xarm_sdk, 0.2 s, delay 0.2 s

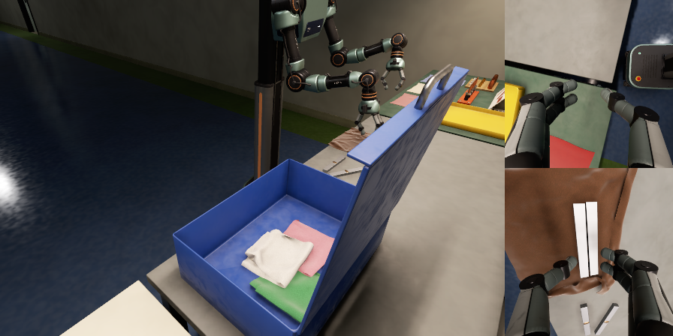R 525 -247 887, 20 -5 -98, 95 -23 21, 34, tips 0 -26 146, 12 25 147, -12 25 146. L 528 191 978, 12 -38 -92, -99 1 -14, 34, tips 0 26 145, 12 -25 146, -12 -25 147. Base. Camera 700 -1547 1458, -44 72 -54, 86 52 0
right.set_servo_cartesian([524.6, -247.4, 887.4, 168.0, 0.2, 76.3])
right.set_gripper_position(231)
right.move_thumb(0.0, -26.3, 145.7)
right.move_index(11.5, 25.3, 146.7)
right.move_middle(-11.5, 24.8, 146.3)
left.set_servo_cartesian([528.2, 191.4, 977.6, -171.5, -21.8, -93.6])
left.set_gripper_position(229)
left.move_thumb(0.0, 26.2, 145.2)
left.move_index(11.5, -25.0, 146.5)
left.move_middle(-11.5, -24.8, 146.5)
base.move(0.0, 0.0, 0.0)

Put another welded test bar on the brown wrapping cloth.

right.set_servo_cartesian([518.2, -268.6, 889.9, 169.7, 0.3, 76.5])
right.set_gripper_position(228)
right.move_thumb(0.0, -25.9, 145.5)
right.move_index(11.5, 25.2, 146.8)
right.move_middle(-11.5, 24.9, 146.3)
left.set_servo_cartesian([528.0, 191.7, 977.8, -171.5, -21.8, -93.6])
left.set_gripper_position(230)
left.move_thumb(0.0, 26.7, 145.2)
left.move_index(11.5, -25.1, 146.4)
left.move_middle(-11.5, -24.2, 146.4)
